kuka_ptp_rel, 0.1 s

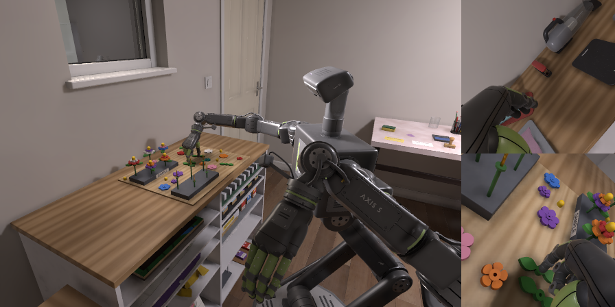R joints 74 65 -67 51 110 -80 -70, 508 -517 32, -5 -6 -100, 61 79 -8, 45, tips 14 6 122, 15 88 122, 6 44 74, -10 40 66, -21 39 59. L joints 86 93 -47 124 76 -108 62, 336 454 236, 0 0 -100, -77 -64 0, 96, tips 15 12 123, 21 -106 124, 4 -106 125, -13 -107 122, -28 -104 102. Torso joints 363. Base. Camera 449 826 637, -10 -91 -40, -99 10 1

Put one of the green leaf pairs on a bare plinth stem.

R: PTP_REL {A1 -0.06, A2 -0.06, A3 0.01, A4 0.41, A5 -0.08, A6 0.21, A7 0.41}
R: GRIP(46.0)
